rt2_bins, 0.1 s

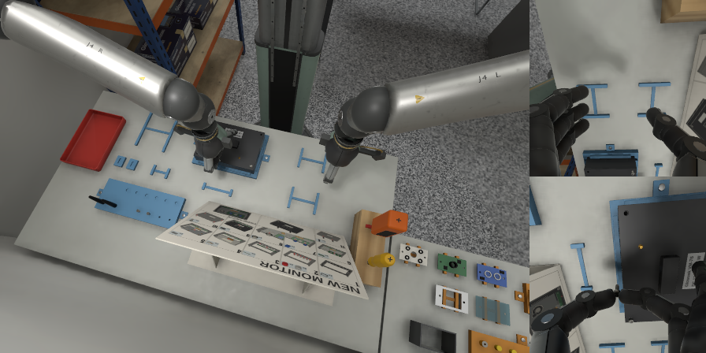R 378 -94 95, 0 0 -100, -100 0 0, 3, tips 0 -12 129, 23 89 139, 0 9 131, -23 95 136. L 330 226 130, -1 0 -100, 99 -11 -1, 69, tips 0 44 145, 23 -43 147, 0 -43 147, -23 -43 147. Base. Camera 642 134 789, -33 -11 -94, -27 96 -2

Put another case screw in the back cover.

0 114 138 128 128 128 128 254 128 128 128 128 128 128 128 128 128 128 128 128 128 128 128 128 128 128 115 128 128 128 128 128 128 128 128 128 128 128 128 128 128 128
